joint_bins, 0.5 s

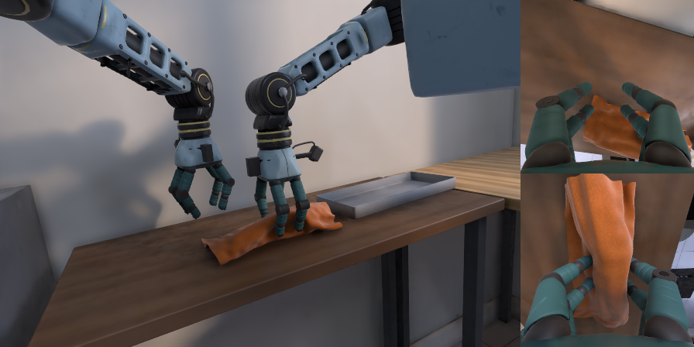R joints 94 2 -116 89 -85 64 93, 406 50 32, 0 0 -100, -99 15 0, 36, tips 19 -27 131, 19 26 131, -19 27 131, -19 -26 131. L joints 95 32 -112 87 -87 68 -30, 527 147 62, 5 -1 -100, 11 -99 1, 39, tips 19 28 131, 19 -28 131, -19 -28 131, -19 28 131. Torso joints 644. Base. Camera -17 326 216, 85 -49 -18, -51 -85 -11

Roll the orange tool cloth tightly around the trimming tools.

125 124 127 123 127 127 128 113 128 125 128 128 131 128 128 131 128 128 124 128 128 128 128 128 128 128 128 90 128 128 128 128 128 128 128 128 128 128 128 128 128 128 128 128
